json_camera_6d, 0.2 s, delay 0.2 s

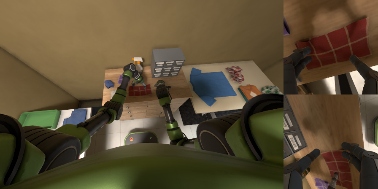R 153 -59 870, 4 9 100, -8 99 -9, 50, tips 0 -34 146, 12 33 147, -12 33 147. L -26 -76 921, 0 46 89, 95 28 -15, 90, tips 0 54 145, 12 -53 147, -12 -53 147. Base. Camera 1015, 0 -46 -89
{"right": {"position": [0.153, -0.059, 0.870], "rotation": [0.996, 0.080, -0.043, -0.083, 0.993, -0.086], "gripper": 0.050, "thumb": [0.000, -0.034, 0.146], "index": [0.012, 0.033, 0.147], "middle": [-0.012, 0.033, 0.147]}, "left": {"position": [-0.026, -0.076, 0.921], "rotation": [0.312, -0.846, 0.432, 0.950, 0.276, -0.146], "gripper": 0.090, "thumb": [0.000, 0.054, 0.145], "index": [0.012, -0.053, 0.147], "middle": [-0.012, -0.053, 0.147]}, "base": [0.000, 0.000, 0.000]}

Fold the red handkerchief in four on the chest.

{"right": {"position": [0.154, -0.026, 0.853], "rotation": [0.994, 0.094, -0.047, -0.095, 0.995, -0.023], "gripper": 0.050, "thumb": [0.000, -0.034, 0.146], "index": [0.012, 0.033, 0.147], "middle": [-0.012, 0.033, 0.147]}, "left": {"position": [-0.017, -0.057, 0.950], "rotation": [0.541, -0.749, 0.383, 0.841, 0.479, -0.251], "gripper": 0.090, "thumb": [0.000, 0.054, 0.146], "index": [0.012, -0.053, 0.147], "middle": [-0.012, -0.053, 0.147]}, "base": [0.000, 0.000, 0.000]}
